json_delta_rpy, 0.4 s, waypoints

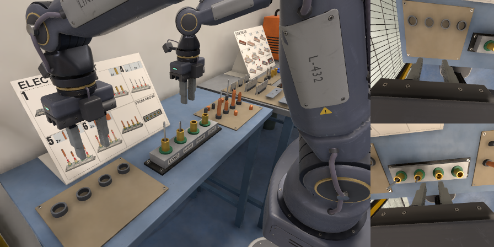R 480 68 165, 0 0 -100, 0 -100 0, 26. L 449 411 184, 0 0 -100, 0 -100 0, 42. Base. Camera 73 574 448, 55 -67 -50, -77 -64 0

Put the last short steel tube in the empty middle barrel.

{"right": {"position": {"x": 33.1, "y": -158.4, "z": -5.5}, "rotation": {"roll": -0.1, "pitch": 0.1, "yaw": 0.0}}, "left": {"rotation": {"roll": 0.1, "pitch": -0.1, "yaw": 0.0}}, "base": {"forward": 0.0, "left": 0.1, "turn_left": 0.0}}
